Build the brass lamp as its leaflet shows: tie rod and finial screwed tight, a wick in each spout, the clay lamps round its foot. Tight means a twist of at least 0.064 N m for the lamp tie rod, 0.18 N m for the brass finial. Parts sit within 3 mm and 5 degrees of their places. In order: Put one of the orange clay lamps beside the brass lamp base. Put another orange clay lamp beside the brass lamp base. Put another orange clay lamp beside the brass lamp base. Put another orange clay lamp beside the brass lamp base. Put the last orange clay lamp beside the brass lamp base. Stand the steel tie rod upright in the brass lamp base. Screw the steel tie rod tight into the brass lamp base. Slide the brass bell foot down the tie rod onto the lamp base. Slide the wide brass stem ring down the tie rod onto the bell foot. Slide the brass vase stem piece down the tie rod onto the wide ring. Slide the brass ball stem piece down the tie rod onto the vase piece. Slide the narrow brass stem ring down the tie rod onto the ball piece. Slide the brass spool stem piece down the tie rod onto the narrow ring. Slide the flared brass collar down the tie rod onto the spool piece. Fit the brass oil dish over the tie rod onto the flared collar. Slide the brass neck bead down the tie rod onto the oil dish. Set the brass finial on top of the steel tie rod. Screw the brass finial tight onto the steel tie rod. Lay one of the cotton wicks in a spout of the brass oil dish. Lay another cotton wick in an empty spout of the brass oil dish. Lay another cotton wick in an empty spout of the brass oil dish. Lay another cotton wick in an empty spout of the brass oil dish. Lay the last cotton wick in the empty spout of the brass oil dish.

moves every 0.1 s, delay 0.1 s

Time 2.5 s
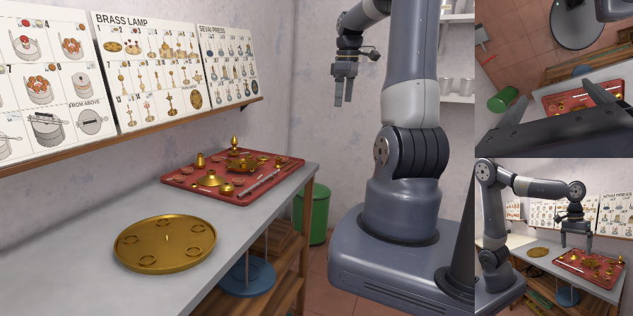C518 R584541510500600499448499415110e587459428

hold
B501495500
B504483500
B508467500
B511456500
B512452500
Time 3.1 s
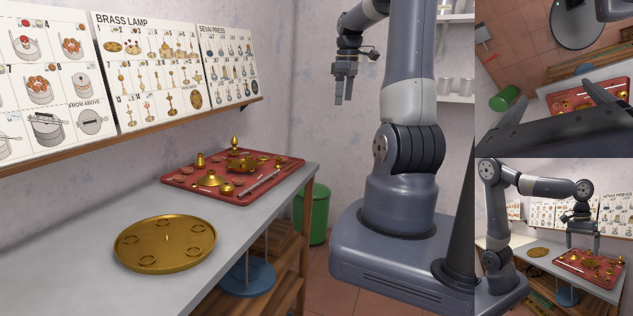C518 R587540519500600500448500415110e589459435

B511456500
B509464501
B505481500
hold
hold
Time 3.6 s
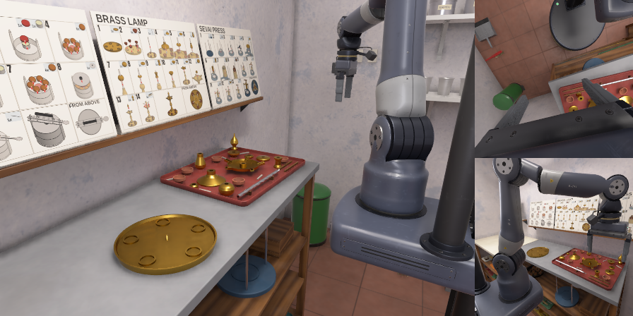C518 R593541537500600499448499415110e595459455

hold
hold
hold
hold
R493502497500499500460
R485506493500498500460
